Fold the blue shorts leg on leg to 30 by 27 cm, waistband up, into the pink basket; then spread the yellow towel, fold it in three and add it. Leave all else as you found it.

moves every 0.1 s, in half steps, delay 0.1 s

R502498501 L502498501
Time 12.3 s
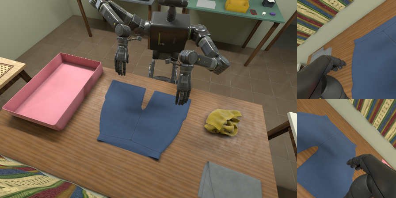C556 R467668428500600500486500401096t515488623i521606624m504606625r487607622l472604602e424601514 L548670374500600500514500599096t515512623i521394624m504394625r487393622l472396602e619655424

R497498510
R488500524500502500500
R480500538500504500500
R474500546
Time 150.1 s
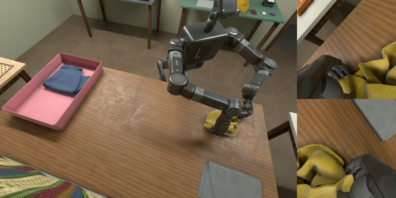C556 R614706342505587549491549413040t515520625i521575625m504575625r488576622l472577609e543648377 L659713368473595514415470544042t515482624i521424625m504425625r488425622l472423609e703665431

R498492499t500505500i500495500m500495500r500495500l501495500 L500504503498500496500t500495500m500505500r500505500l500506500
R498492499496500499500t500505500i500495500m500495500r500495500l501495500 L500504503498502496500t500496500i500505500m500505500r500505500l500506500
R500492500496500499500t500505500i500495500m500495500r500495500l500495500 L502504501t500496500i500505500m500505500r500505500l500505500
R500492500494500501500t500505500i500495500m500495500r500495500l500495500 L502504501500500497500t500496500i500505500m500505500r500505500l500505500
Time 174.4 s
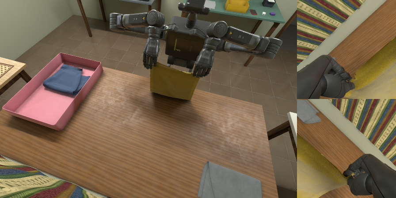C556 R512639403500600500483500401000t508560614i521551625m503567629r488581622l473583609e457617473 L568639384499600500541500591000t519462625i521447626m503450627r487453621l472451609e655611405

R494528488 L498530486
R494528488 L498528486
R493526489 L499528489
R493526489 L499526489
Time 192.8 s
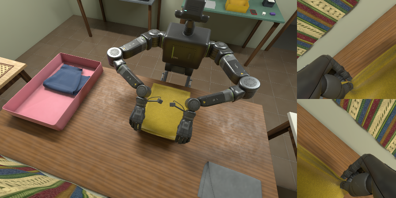C556 R491701335491596474475473407000t515539625i522555627m503553626r487547622l472549610e453650433 L547701317491596474534528590000t516462624i521445627m503450626r487453621l472451609e636646370

B499500500
B491500500
Lt505457474 B477499500
B461498500
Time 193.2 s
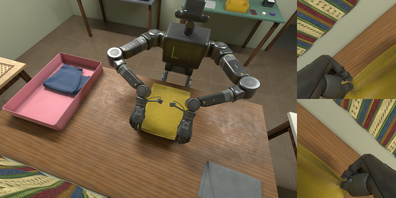C556 R492702336492596475475474407000t515539625i522555627m503553626r487547622l472549610e453650434 L547702318492596474534527590000t517462624i522446627m503450626r487453621l472451609e637646371

R503490512497500500500 B449498499
B443498499
B441498499
B444498500
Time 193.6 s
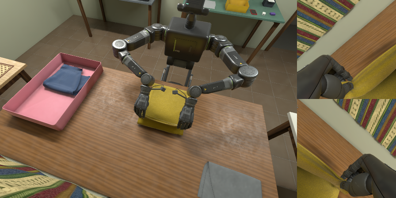C556 R499700362491596474475472407000t515539625i522555627m503553626r487547622l472549610e460650459 L554700344491596473534528590000t517462624i522446627m503450626r487453621l472451609e644646396

B453498500
B466499500
B480499499
hold
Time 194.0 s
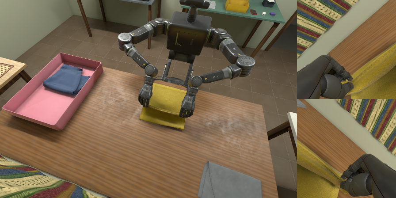C556 R503700377491596474475472407000t515539625i522555627m503553626r487547622l472549610e464650473 L559700358491596473534528590000t517462624i522446627m503450626r487453621l472451609e647646409

hold
hold
hold
hold
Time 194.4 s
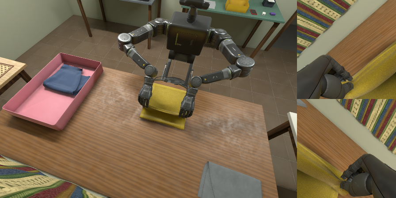C556 R502701376492596474475473407000t515539625i522555627m503553626r487547622l472549610e464650474 L558701357491596474535527590000t517462624i522446627m503450626r487453621l472451609e647646411

hold
hold
hold
R500504503493500502500 L503504503493500502500
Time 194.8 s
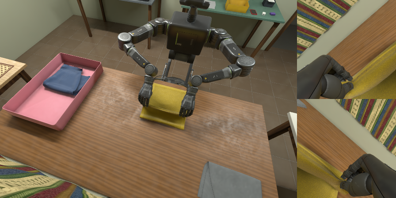C556 R503701377491596474475473407000t515539625i522555627m503553626r487547622l472549610e464650474 L558701358491596474535528590000t517462624i522446627m503450626r487453621l472451609e647646411

R503508505485500506500 L505510507486500504500
R507516511478500508500 L507516511477500507500
R508520509473500509500 L507520511473500509500
R507524511470500509500 L510524510470500509500
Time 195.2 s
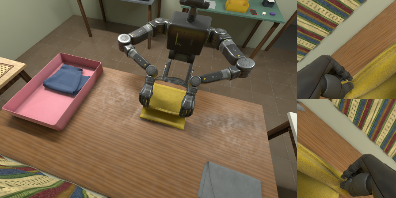C556 R503704377487592462476460411000t515539625i522555627m503553627r487547622l472549610e463655476 L559703359488591461533541585000t517461624i522445627m503450626r487453621l472451609e650651411

R507524511468500511500 L510526510468500511500
R508524509468500511500e501546508 L508526512468500511500e508544506
R508524509468500511500e505542507 L507524511471500510500
R508520509473498509500e506538505 L507520508475500508500
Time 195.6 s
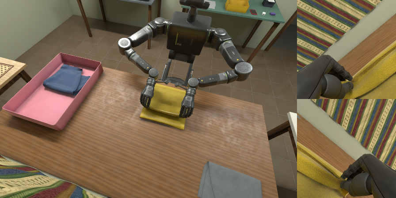C556 R504708378481581444480441422000t515540625i522555627m503553627r487547622l472549610e463664478 L560708360482581444530559575000t517461624i522445627m503450627r487453621l472451609e652660412

R507516508479498507500 L505516507479500507500
R505508504488500506500 L503508505
R502502501
hold
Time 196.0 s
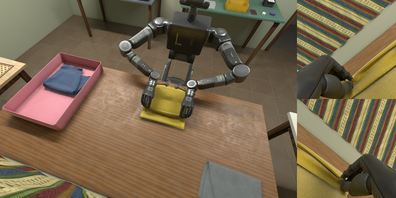C556 R505710378479574436482433428000t515540625i522556627m503554627r487547622l472549610e464669479 L561710360480575437528566569000t517460624i522444627m503450627r487453621l472451609e652664413

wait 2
R500496503t506541476i497473487m502487492r500502500l500502500 L502498504t504462478i496528487m502513492r500498501l500498501
R501496506t503521490i498489495m502498496r500508500l499509501 Lt500482491i498512494m501500496r500490501l498491502
R502496507498500499500t501494498i499508499m501512499r499517500l498517501 L503498505t498507500i499493498m500484500r500483501l499482501
Rt500484500i499512498m501513499r500519500l500517500 L503496505t497516501i499485499m498486499r500481500l500479500
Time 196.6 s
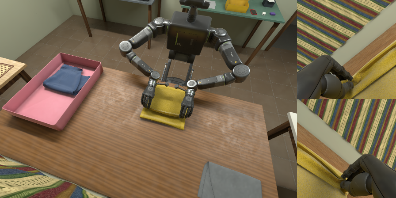C556 R505710379479574436482433428001t515541624i521557627m503556626r487552622l472554610e463669479 L561710361480575437528566569000t518460623i522443627m505446626r487448622l471446610e652664413

R501496506t500481500i500513498m501514499 L503496505t497519502i499486498m500485499r501488499l502486499
R501496506i500510499m500508500r501508500l501506499 L501496506t498515501m500492499r500492499
R503496505t500495500i500503500m500503500l501505499 L501498506t499510500i500498499m500496499
R503496505m500499500 L502498507t499508500i500501500
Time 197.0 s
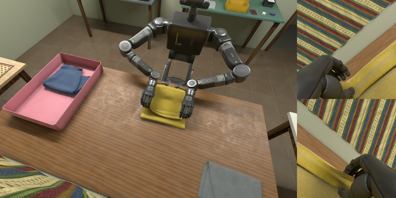C556 R505710380479574436482433428033t515523624i521571625m504571625r487569622l472569610e463669480 L561710361480575437528566569030t515474624i521429625m504430625r487431621l472429610e653664413

R503496505t500502500 Lm500501500
Rt500507500r500496500l500497500 L503498505t500496500r500503500l500503500
R502498504t501513498i500496499m500498499l500496500 Lt501483497i500506499m500504499
Rt500499500i500499500m500499500r500501500l500501500 Lt500502501i500501500m500500501r500500501l500499500
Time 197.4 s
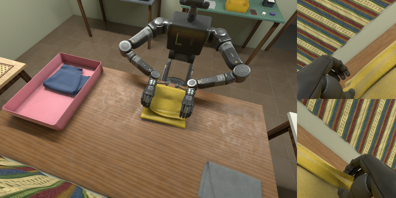C556 R506710380479574436482433428028t515527624i521570625m504569625r488568622l472570609e463669480 L561710362480575437528566569028t515473623i521430625m504431625r487431621l472430609e653664413

Rm500500501l500502500 L502498501499500502500t500498500i500503500m500502500r500502500l500502500
Ri500502501m500501501 Lt500509502i500497501m500498501r500498500l500498500
Rl500501500 Lt500506502
Lt500507501
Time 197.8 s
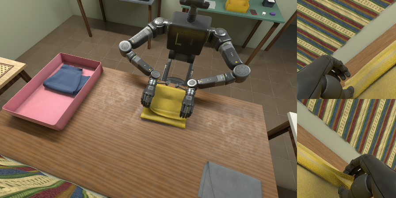C556 R506710380479574436482433428030t515525624i521569625m504569626r488570622l472571609e463669480 L561710362479574437528567569024t515471623i521432625m504432625r487432621l472430610e653664413

Lt499507501
Li500501500
R500496500504500498500t500494501i500506500m500506500r500506500l500506500 L498496499504500498500t499512501i500495500m500495500r500495500l500494500
R500496500510500498500t500488501i500511500m500512500r500512500l501509500 L498490493511500496500t500519500i500489500m500489500r500489500l500489500
R500496497517500495500t500486500i500514499m500514499r500513500l501511500 L498484490518500494500t500525499i500485500m500486500r500486500l501488500
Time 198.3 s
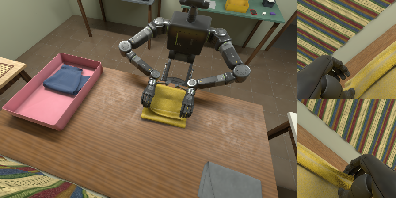C556 R506710380480575437481434427036t515521625i521573626m504572626r488573622l472575609e463668480 L561709362480576438528565570034t515477624i521428626m504428626r487428621l472426610e653663413

R500496497521500493500i500509500r500509499 L496480489522500492500t500523499
R500498497525500492500t500491500l500504500 L496480486525500492500t500519499i500495500l500495500
R500498497527500491500t500492499m500501500l499504500 L496480486527500491500t500513499l500497500e488456493
R500498497527500491500r500501500 L496482486530500491500t500507499e485452493
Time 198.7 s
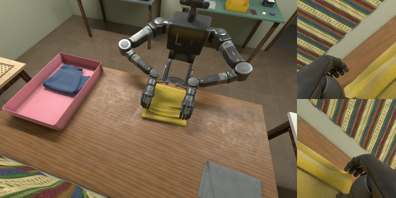C556 R506710380483584449479446418057t515512624i521584626m504584625r488584621l473584609e463663478 L561707360484585450531553579068t515499624i521416626m504416626r487416621l473414610e652656412

R501496496530500491500t500493500 L496482486532500489500t500502499
R500496497532500489500e508460481 L496488489533500488500t500492501
R499492494533500488500 L495490491536500488500t500489501
R500492497534500489500t501500500 L493494492537500489500t500489501
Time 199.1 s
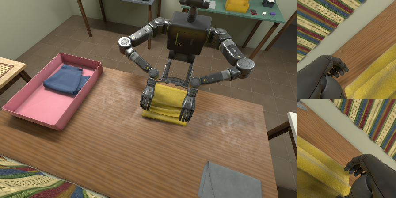C556 R506710380489594467476466409064t515506624i521584626m504584625r488585621l472587609e464656475 L560705358491595469534532588069t515499624i521416626m504416626r487415621l473413610e648648411

R501492498534500489500t500503500 L492496494537500489500
R501492498532500489500t500504500 L492496494534500489500
R503492497532500489500 L492496494534500489500
R503492497532500489500 L494498495533500488500
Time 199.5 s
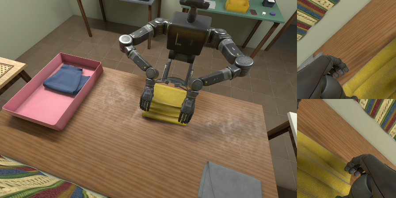C556 R506710380496599489474488404061t515508624i521584626m504584625r488585621l472587609e467651471 L559705357498600493536507593060t515491624i521416626m504416626r487415621l473413610e642644410

R501492498532500489500 L495500496532500489500e453494498
R501494498527500491500 L496502499526500493500
R501494498525500492500 L499508502519500495500
R502504501518500494500 L500522503511500496500
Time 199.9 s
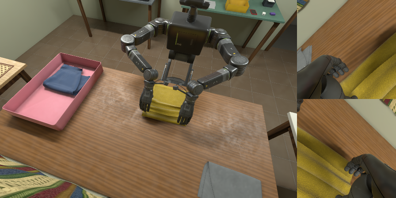C556 R506709379503600509474509404060t515509624i521584626m504584625r488585621l472587609e471649467 L558705356504599513536486592060t515491624i521416626m504416626r487415621l473413610e634644410

R502514501511500496500 L503536503
R500518503506500499500 L502534504
hold
L502504501
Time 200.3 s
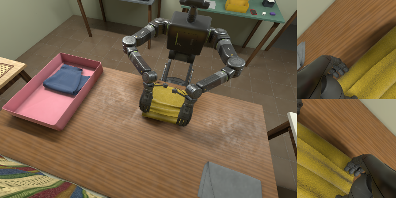C556 R506711380505598517475517405060t515509624i521584626m504584625r488585621l472587609e473651465 L558711357505598517535482592060t515491624i521416626m504416626r487415621l473413610e633647409

L502498501
hold
R500498500
hold
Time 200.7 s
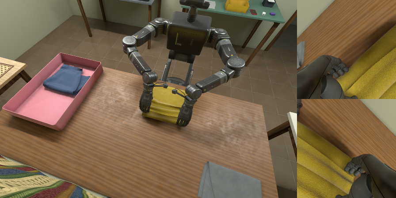C556 R506711380505599516475517405060t515509624i521584626m504584625r488585621l472587609e473650465 L558712357505598517535483592060t515491624i521416626m504416626r487415621l473413610e633647410

R501496498504500498500 L502490501504500498500
R501490496512500494500 L500480500512500494500
R502488494518500494500 L500474500518500494500
R502490494521500493500 L500478503521500493500
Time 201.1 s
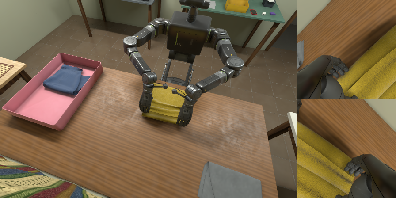C556 R507710379508597523475524406060t515509624i521584626m504584625r488585621l472587609e476650463 L558709357508597523535476591060t515491624i521416626m504416626r487415621l473413610e630647410

R503494497517500495500 L502486510517500495500
R504496498510500498500e521494483 L506494515510500498500
R504498501 L508500525504500498500
R507500501 L512504530
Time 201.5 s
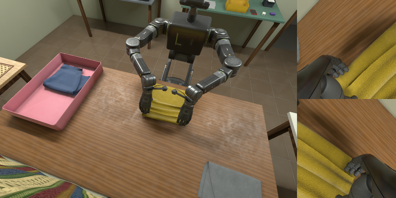C556 R507710378510595531476532408060t515509624i521584626m504584625r488585621l472587609e479649460 L559708359510595531534468588060t515491624i521416626m504416626r487415621l473413610e629646410

R507502503 L510506529e518496499
L508508519e513498500
R503500505 L503508515e506500499
L504508511
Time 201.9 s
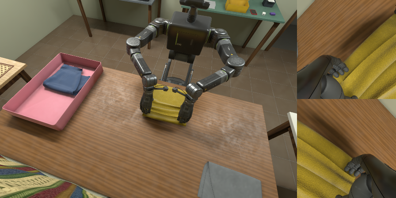C556 R508710379510595531476532408060t515509624i521584626m504584625r488585621l472587609e480650460 L560710364510595531534467588060t515491624i521416626m504416626r487415621l473413610e632646409

R502500507 L506504512
R504498511i500501499 L506500515
R506498515 L505500519
R506498518 L507498521
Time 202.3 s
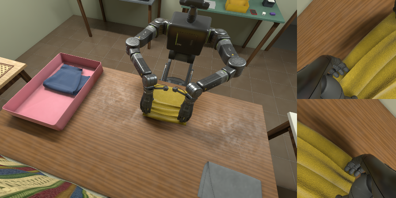C556 R509710380510595530476532408061t515509624i521585625m504584625r488585621l472587609e478649461 L561710366510595531534468588060t515491624i521416626m504416626r487415621l473413610e634646409

R507498521i501500500m500501501 L508498522
R507498523 L508498522
R507498526501500498500 L507498523
R509498527 L508498525m500500499
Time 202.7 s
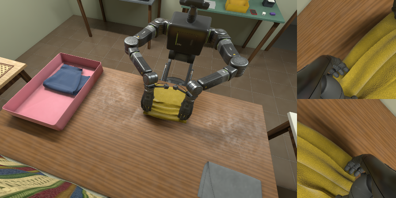C556 R510710384510595530476532408061t515509624i521585625m504585626r488585621l472587609e476649463 L562710370510595531534468588060t515491624i521416626m504416626r487415621l473413610e638645410

R508498525m500499500 L510498523
R510496523 L508498525
R507494523i500499501 L507494523i500500499
R507490523 L507492523
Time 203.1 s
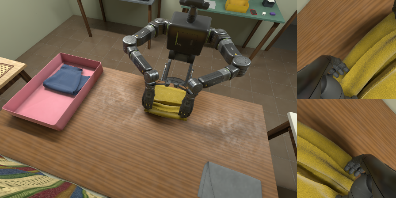C556 R511710388510595531476532408061t515509624i522585625m504585626r488585621l472587609e473649465 L564710374510595531534467588060t515491624i521416625m504416625r487415621l473413610e641645410

R508488525 L507488523
R508486525 L508486525
R508486525e492488509 L510484526i500500501m500500501e513486503
R508486525 L510486526
